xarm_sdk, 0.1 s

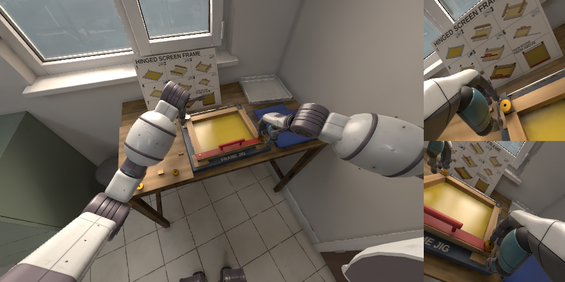R 586 -308 79, 1 1 -100, 100 8 1, 42, tips 22 27 153, 34 89 154, 9 89 155. L 767 72 67, 0 0 -100, -95 -31 0, 40, tips 21 -28 153, 34 -88 155, 9 -88 155. Base. Head -8 54. Camera 185 -10 641, 59 -8 -80, -13 -99 0
right.set_servo_cartesian([586.0, -307.6, 79.1, 179.3, -0.5, 94.6])
right.set_gripper_position(297)
right.move_thumb(21.7, 27.2, 152.9)
right.move_index(33.5, 89.3, 154.4)
right.move_middle(9.0, 89.1, 154.6)
left.set_servo_cartesian([767.5, 72.4, 66.6, -179.8, 0.2, -72.0])
left.set_gripper_position(287)
left.move_thumb(20.9, -27.5, 153.0)
left.move_index(33.8, -88.0, 154.8)
left.move_middle(8.9, -88.2, 154.8)
base.move(0.0, 0.0, 0.0)
head.move(-7.7, 53.6)

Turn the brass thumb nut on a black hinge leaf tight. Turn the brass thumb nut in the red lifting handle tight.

right.set_servo_cartesian([586.0, -307.7, 79.1, 179.3, -0.5, 94.6])
right.move_thumb(21.8, 27.1, 153.0)
right.move_index(33.4, 89.1, 154.3)
right.move_middle(8.9, 89.6, 154.8)
left.set_servo_cartesian([768.1, 69.3, 67.6, -179.8, 0.2, -72.0])
left.set_gripper_position(288)
left.move_thumb(20.9, -27.5, 153.4)
base.move(-0.1, -0.1, 0.0)
head.move(-7.6, 53.6)
